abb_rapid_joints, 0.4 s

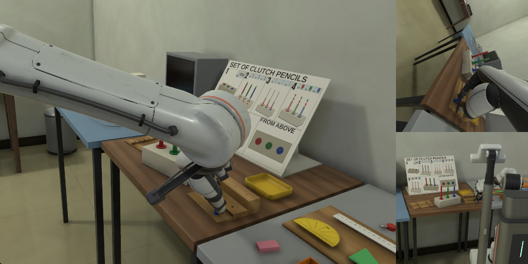R joints 12 -13 120 30 82 -160, 507 88 36, 50 13 -86, -11 99 8, 0, tips 21 53 176, 23 79 178, 9 62 95, -14 58 84, -30 58 76. Torso joints 162. Camera 249 -454 388, 34 89 -32, 94 -34 6
MoveAbsJ [12.2,-13.0,120.3,29.9,82.1,-160.2], vmax, fine, tool0;
g_MoveTo 0.0;
Set_thumb [21.4,53.4,176.0];
Set_index [22.8,79.4,178.1];
Set_middle [9.0,62.1,94.6];
Set_ring [-13.6,57.9,84.1];
Set_little [-30.2,58.0,75.8];
Set_torso [161.9];

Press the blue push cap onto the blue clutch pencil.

MoveAbsJ [10.2,-14.4,116.5,27.8,84.1,-155.3], vmax, fine, tool0;
Set_thumb [23.4,71.7,169.8];
Set_index [25.8,60.2,170.8];
Set_middle [9.1,63.2,89.2];
Set_ring [-14.8,60.4,79.5];
Set_little [-30.2,59.0,72.8];
